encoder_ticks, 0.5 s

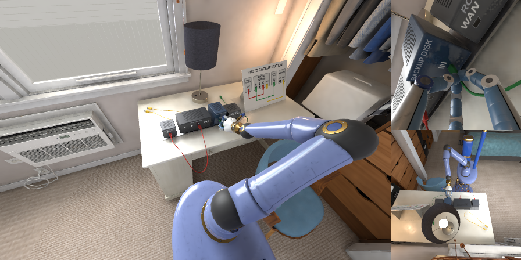R joints 94 46 60 130 -22 -15 146, 521 -235 53, 83 1 -56, -56 -1 -83, 0, tips 0 -1 141, 8 6 146, -9 6 146. Torso joints 408. Base. Camera 13 125 655, 63 -22 -75, -33 -95 0
3114,2568,2735,3523,1793,1882,3710,0,0,-1,141,8,6,146,-9,6,146,408,0,0,2048

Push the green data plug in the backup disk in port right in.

3130,2575,2744,3529,1782,1883,3704,24,0,-21,147,18,10,146,-18,10,147,408,0,0,2048
